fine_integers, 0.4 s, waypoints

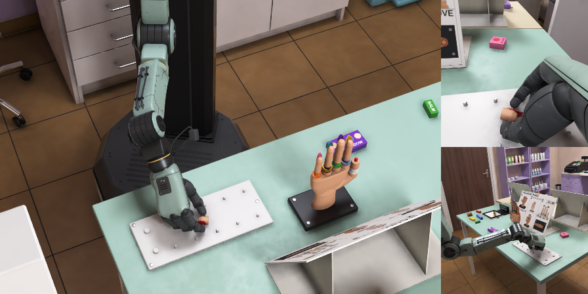R 622 203 30, -5 51 -86, 100 9 0, 15, tips 19 32 149, 21 80 150, 8 53 89, -13 48 80. Base. Camera 1562 367 1562, -60 -8 -79, -14 99 1
62220,20347,2951,-18226,-19986,-4959,1531,1943,3204,14888,2053,8025,15046,809,5264,8942,-1318,4833,7993,0,0,0

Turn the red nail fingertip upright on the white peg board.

62245,20183,2538,-16326,-18106,-7131,1562,1954,3210,14890,2045,7999,15045,785,5202,8946,-1318,4836,8021,1,-1,0
